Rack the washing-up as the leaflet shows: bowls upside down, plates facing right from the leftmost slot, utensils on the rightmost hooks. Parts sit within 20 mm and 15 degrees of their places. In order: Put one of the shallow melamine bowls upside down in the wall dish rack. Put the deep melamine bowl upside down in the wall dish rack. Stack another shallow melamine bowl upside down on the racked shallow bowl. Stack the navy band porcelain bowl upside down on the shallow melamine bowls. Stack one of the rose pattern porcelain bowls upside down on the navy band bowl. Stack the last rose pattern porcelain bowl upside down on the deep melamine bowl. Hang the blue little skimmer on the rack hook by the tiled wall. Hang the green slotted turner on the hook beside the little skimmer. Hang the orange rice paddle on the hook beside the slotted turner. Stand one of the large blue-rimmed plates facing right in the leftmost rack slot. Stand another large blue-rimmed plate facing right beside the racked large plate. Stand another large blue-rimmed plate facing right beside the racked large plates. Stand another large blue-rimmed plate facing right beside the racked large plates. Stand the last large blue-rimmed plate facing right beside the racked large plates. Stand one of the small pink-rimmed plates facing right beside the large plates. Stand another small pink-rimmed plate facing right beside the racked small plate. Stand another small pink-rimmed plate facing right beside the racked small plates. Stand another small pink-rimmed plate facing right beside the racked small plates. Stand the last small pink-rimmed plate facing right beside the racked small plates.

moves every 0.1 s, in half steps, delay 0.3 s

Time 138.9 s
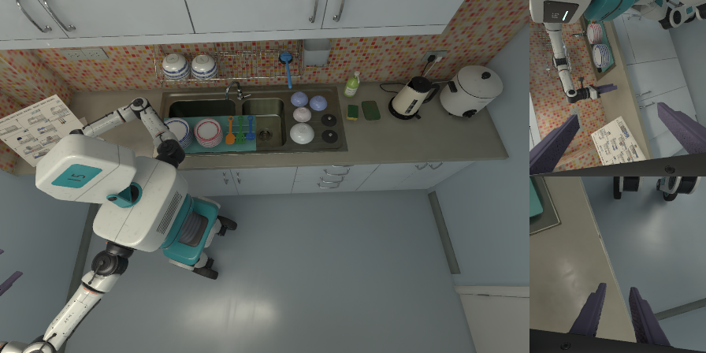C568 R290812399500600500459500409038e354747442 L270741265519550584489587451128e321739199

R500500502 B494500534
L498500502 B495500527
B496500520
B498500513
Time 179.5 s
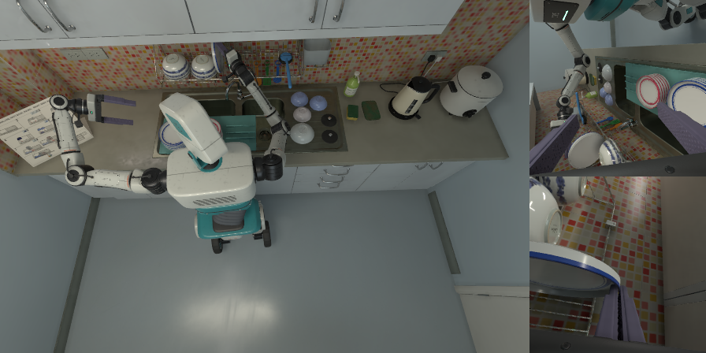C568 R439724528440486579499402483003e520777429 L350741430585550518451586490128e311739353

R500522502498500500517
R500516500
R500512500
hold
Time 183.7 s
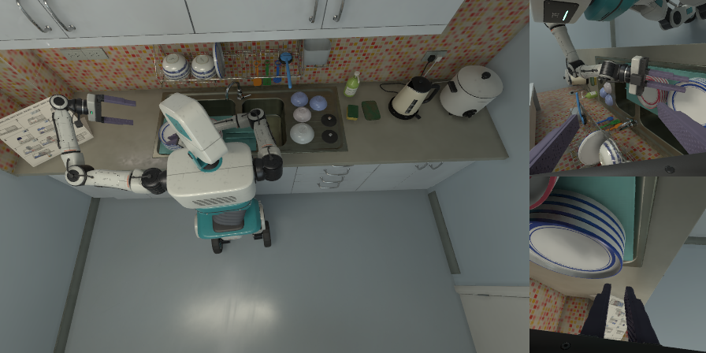C568 R363812435419557512485500401023e491761434 L350741430585550518451586490128e311739353

hold
R496506501
R492516501
R486528500
R482536503
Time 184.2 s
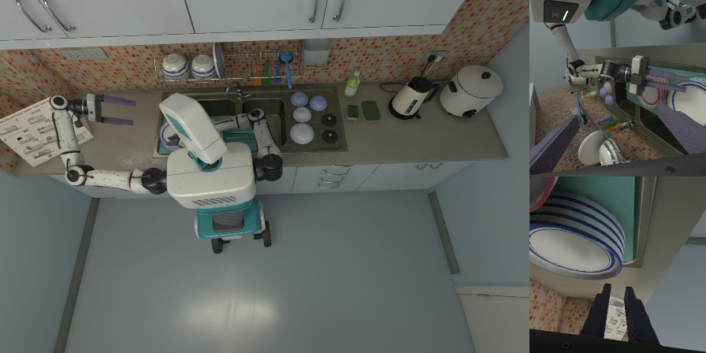C568 R363812435419557513485500401023e492761434 L350741430585550518451586490128e311739353

R484536503
R488532502
R494522501
R500512500
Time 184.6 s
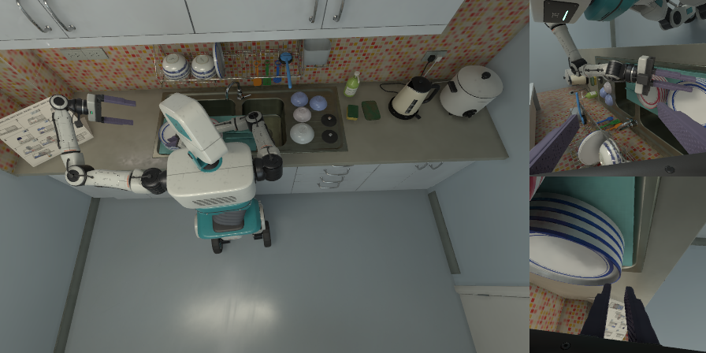C568 R360817435419557512485500401023e488764432 L350741430585550518451586490128e311739353

hold
R500502500
R500502500500500500477
R500500500
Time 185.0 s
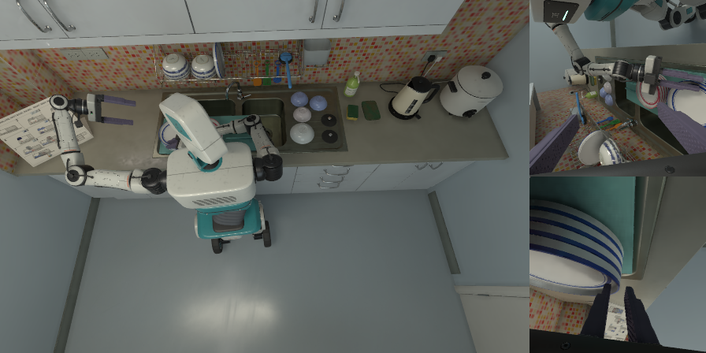C568 R359822435419557512485500401023e487768431 L350741430585550518451586490128e311739353

hold
hold
hold
hold
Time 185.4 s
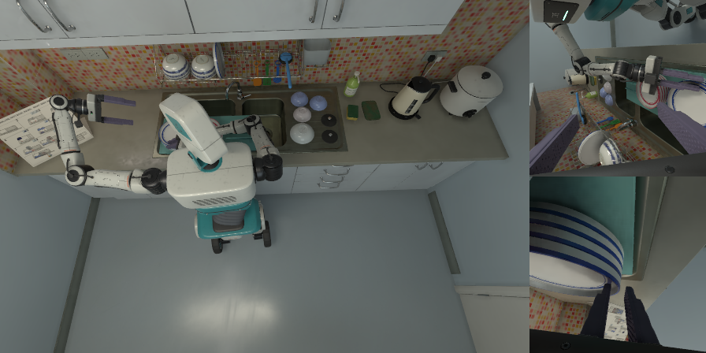C568 R359823436419557512485500401023e487768430 L350741430585550518451586490128e311739353

hold
hold
R500492500
R500480500
R500460502
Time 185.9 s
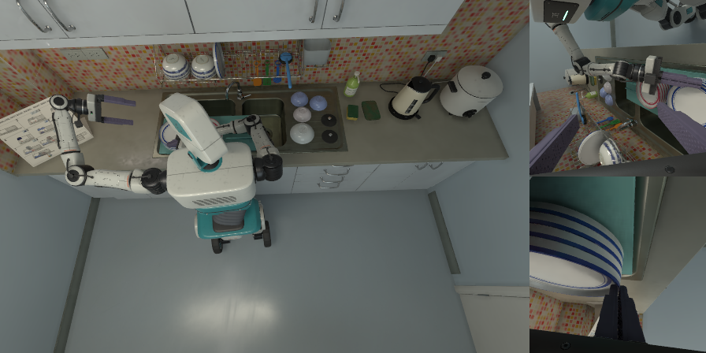C568 R359823435419557512485500401002e487768431 L350741430585550518451586490128e311739353

R502442502500500502500e508466513
R513426504499502508500e527472516
R526416512498506514500e547490514
R542410519496512523500e570516508
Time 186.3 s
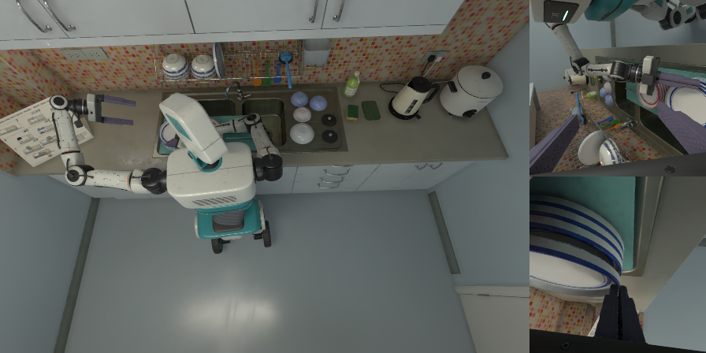C568 R359818436419557512485500401002e487765431 L350741430585550518451586490128e311739353

R555408525493516532500e587540499
R564408530494518538500e593560486
R568408531493520540500e589568473
R570408531493520540500e581568464
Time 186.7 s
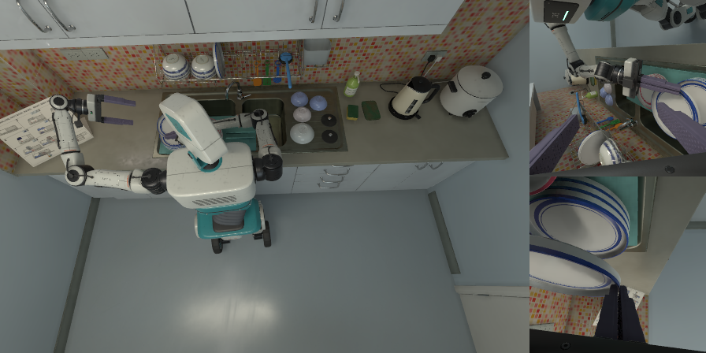C568 R364800438414549516479495402003e497763434 L350741430585550518451587490128e311739353

R572410532493520540500e570566458
R572410532493520540500
R574410532493518542500
R578414531491518542500
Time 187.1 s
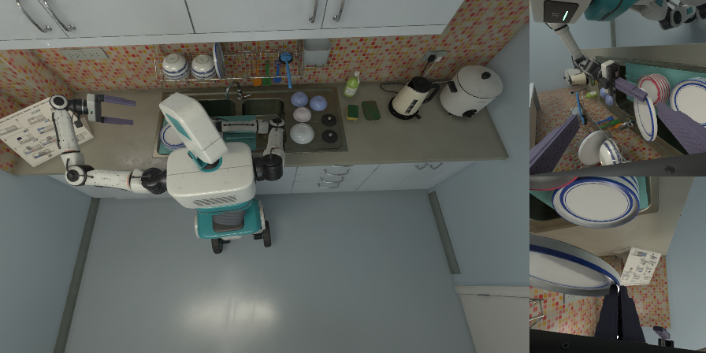C568 R380780445407524527468482407003e517776429 L350741430585550518451587490128e311739353

R582420530489516540500
R589426531487512541500
R593430531485510543500
R595434530485508543500
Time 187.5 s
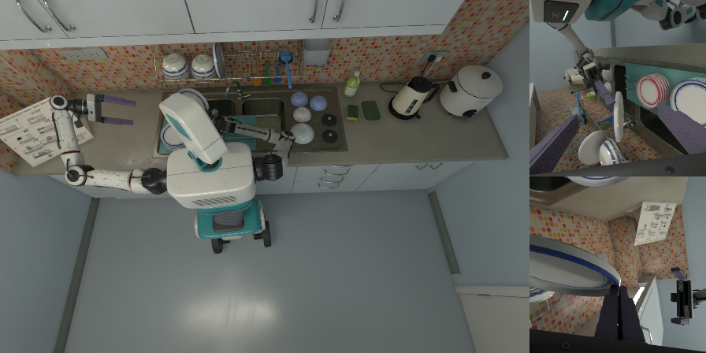C568 R397760452408498540463464414002e528789418 L350741430585550518451587490128e311739353

R596434530485508543500
R597434532485508543500
R597438532485510541500
R590442529486508539500
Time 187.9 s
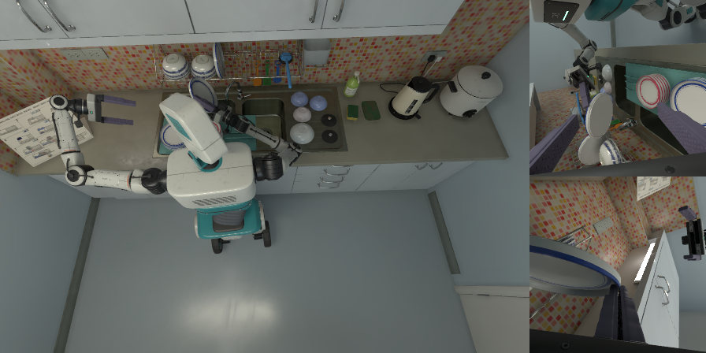C568 R418745459416476548471444422002e537798406 L350741430585550518451587490128e311739353

R577448525488506535500e484524468
R556464517490504526500e482518479
R534478510495504517500e483516487
R515488506e487510494
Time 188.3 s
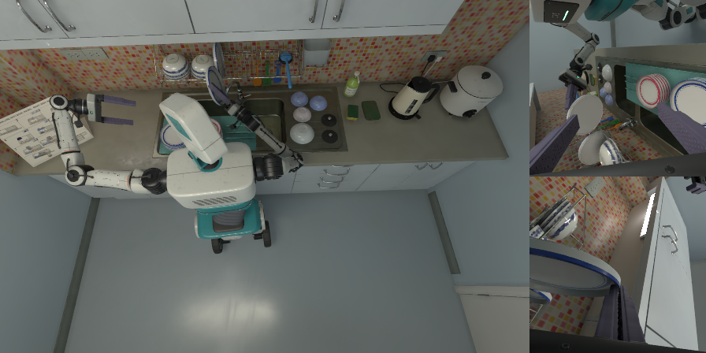C568 R439731465429459557486429431002e538804395 L350741430585550518451587490128e311739353

R503496504501500504500e494504499
R500498500500500502500e498502498
Re498500500
hold
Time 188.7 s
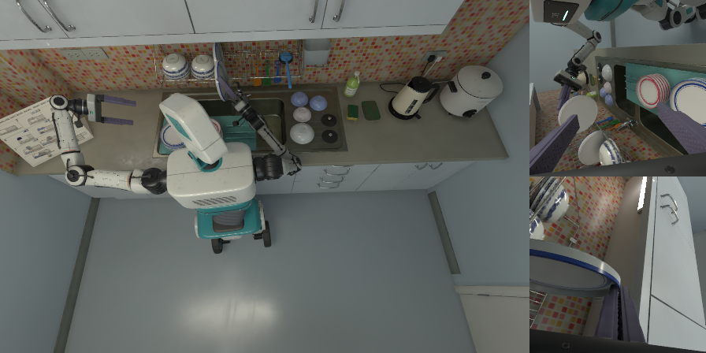C568 R448726468436453561494424435002e536807392 L350741430585550518451586490128e311739353

R499498504
R498490523500500502500
R497480543497500505500
R497468563495498505500
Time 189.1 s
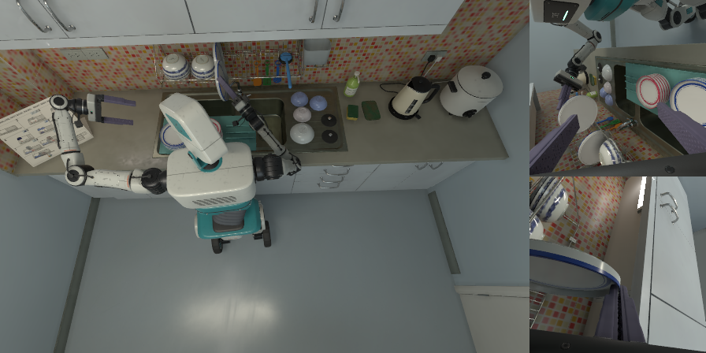C568 R448726468437453561495424436002e535807392 L350741430585550518451586490128e311739353

R498462582493498505500
R499464587491500506500
R497470588489500506500
R495480588482500503500
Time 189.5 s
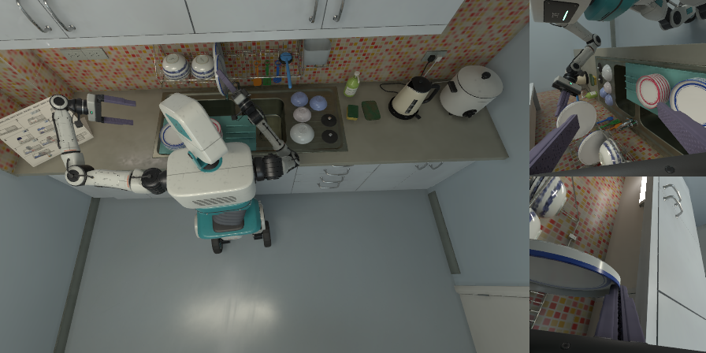C568 R447721477437452562498422438002e533803400 L350741430585550518451586490128e311739353

R495492588478502502500e486452551
R495502586474502500500e485454545
R496508584473502498500e484456539
R497518576473502498500e487460533
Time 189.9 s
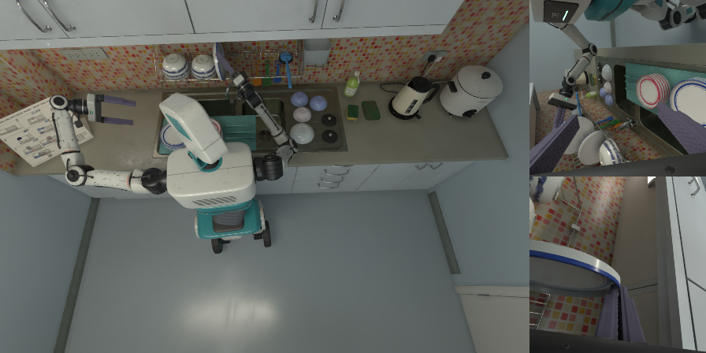C568 R446715497439457566501416446002e530793414 L350741430585550518451586490128e311739353

R499526567473504498500e488466526
R502530560474504500500
R501530555474502500500
R502534544478500500500
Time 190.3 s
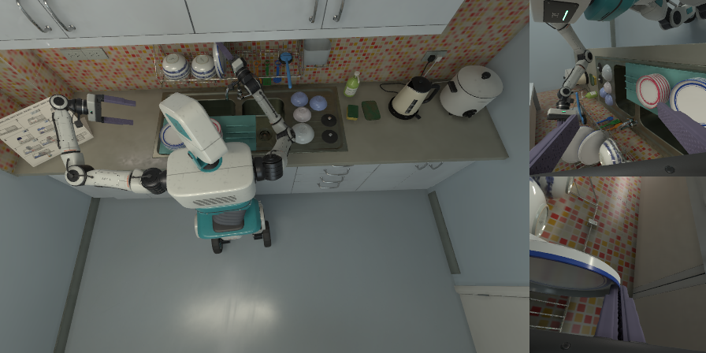C568 R445717516439471574500407464002e527783423 L350741430585550518451586490128e311739353

R501534530484502499500
R501536520488502500500
R502534514490500500500
R502532510494500499500
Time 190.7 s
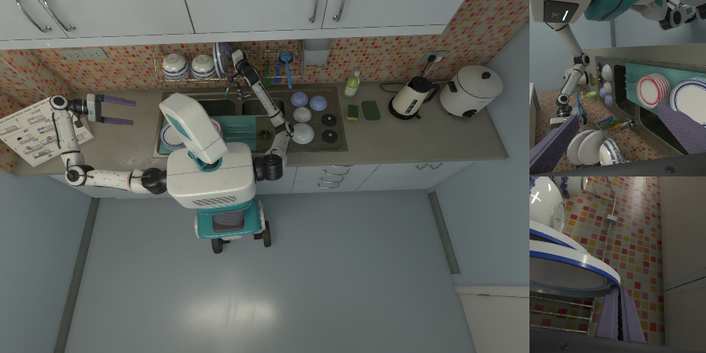C568 R445724528440486579500402482002e525777427 L350741430585550518451586490128e311739353

R501524504496500501517
R500516500498500500500
R498512500
hold
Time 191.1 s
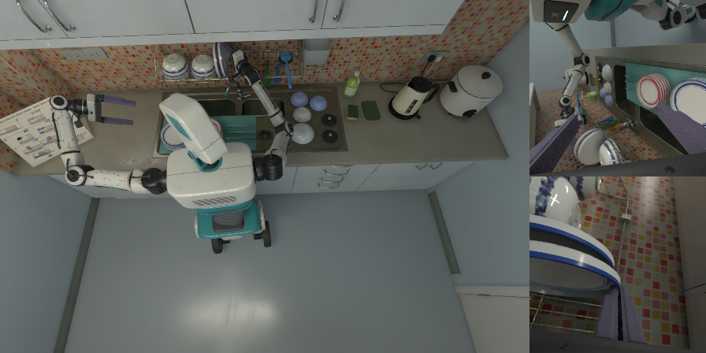C568 R446731531441493580499400490002e524777427 L350741430585550518451586490128e311739353

hold
hold
R510500496
R519500493
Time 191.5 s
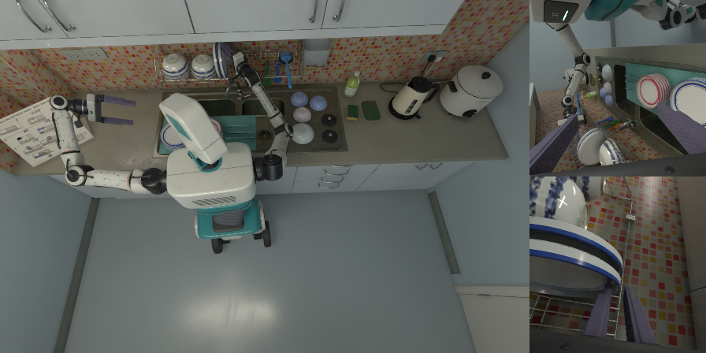C568 R446734531441493580499400491019e524779427 L350741430585550518451586490128e311739353

R529496481504500499500
R532490464508500501500
R526478437518498501500
R513468410528498499500e535540457
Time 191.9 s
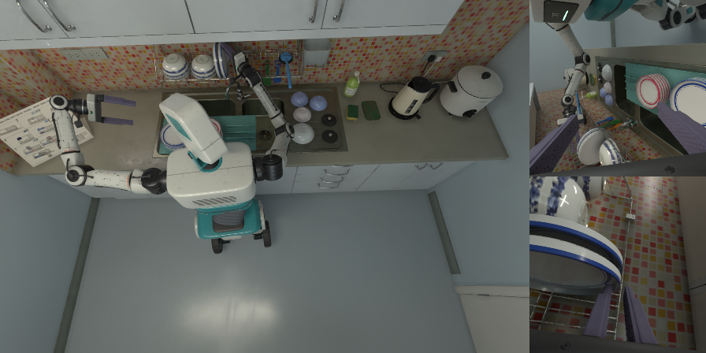C568 R448734531441493580499400491019e526779426 L350741430585550518451586490128e311739353

R502464392532498499500
R489470386535496494500
R464492395536492484500
R439518403531488470500
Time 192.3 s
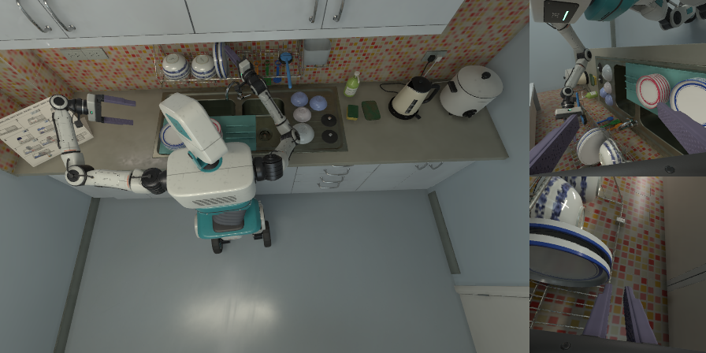C568 R453730517440483578499403478019e534786419 L350741430585550518451587490128e311739353

R416542411528486461500
R402558415527484455500
R399564418526484451500e516466522
R401566420526486449500e505462532
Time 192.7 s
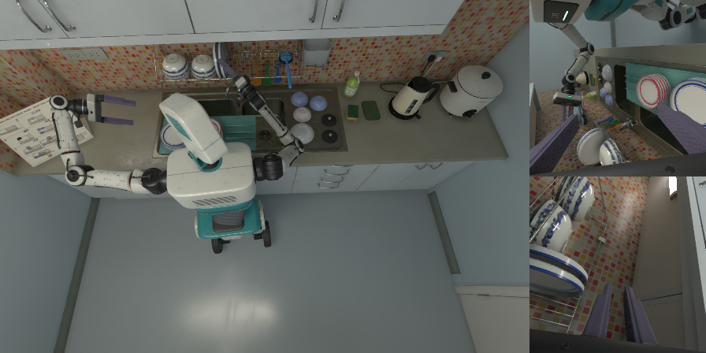C568 R446728493433472569489412454019e539792410 L350741430585550518451586490128e311739353

R401568418526484449500
R403568419524484449503
R404570423524482451500
R404576427522480454500
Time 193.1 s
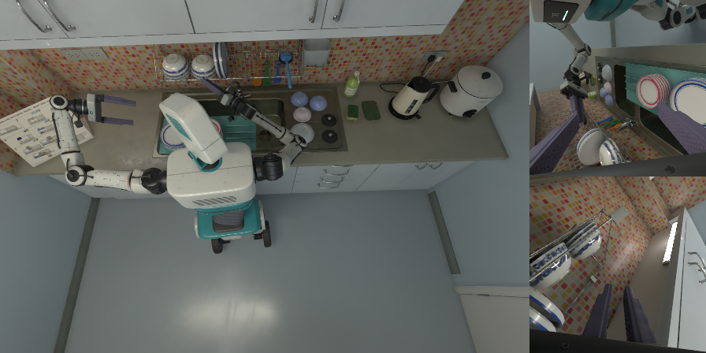C568 R424742475419487557466432435019e541787414 L350741430585550518451586490128e311739353

R404584437519476456500
R405592445515472459500
R406596449511470460500e432444544
R406598449511470460500e420440540
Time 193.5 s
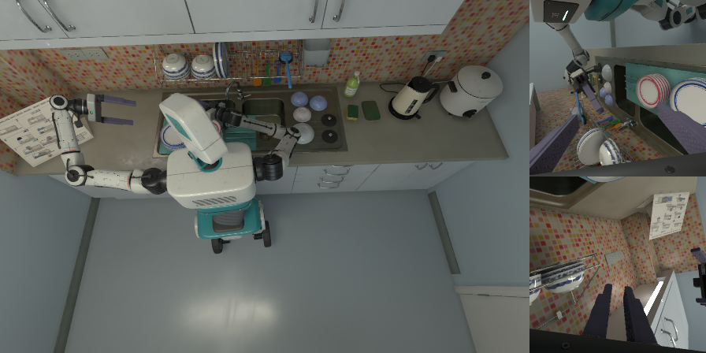C568 R403758458411509545455461420019e532781423 L350741430585550518451586490128e311739353

R408598451512470461500e408440532
R413598452512470461500
R422596459510474464500
R437592464507478470500
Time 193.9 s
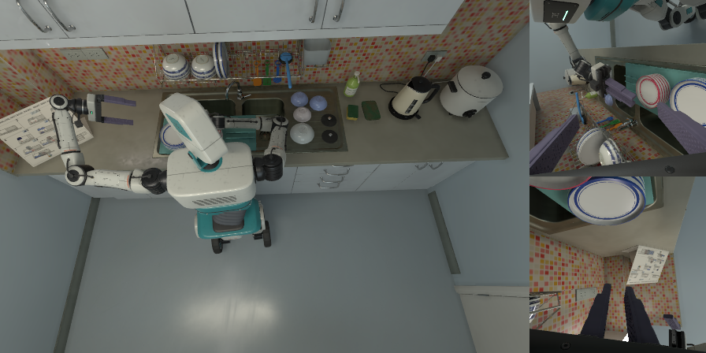C568 R381779446410533528465483408022e516770432 L350741430585550518451586490128e311739353

R463588476505486483500
R488580488501494492500
R499562496
R502538500500500500500
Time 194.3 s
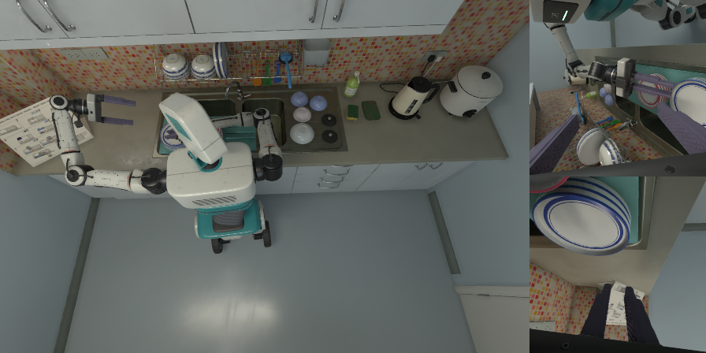C568 R364801436417554514483499402022e495761435 L350741430585550518451586490128e311739353

R502518500
hold
R500500500
hold
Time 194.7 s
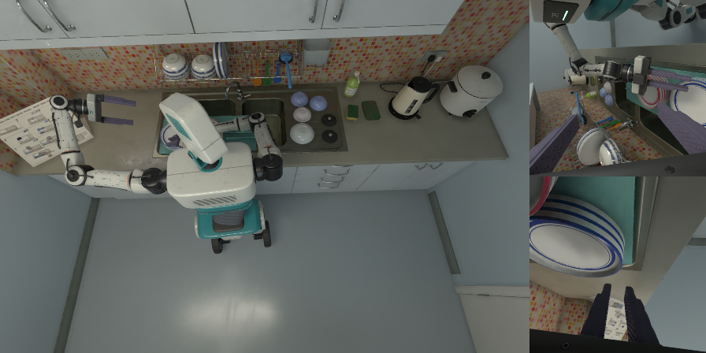C568 R363815435419557512486500401022e492766432 L350741430585550518451586490128e311739353

hold
R496506501
R490516502
R486528502e483510493
R482536503e480512491
R484536503e482516489
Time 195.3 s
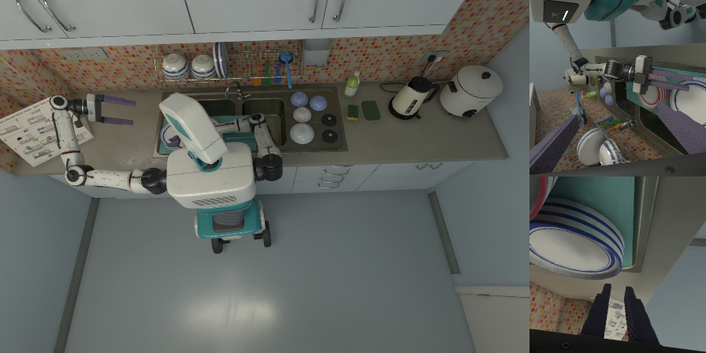C568 R363816435419557512485500401022e492767432 L350741430585550518451586490128e311739353

R490532500e486516490
R496522501
R498512500
R500504500
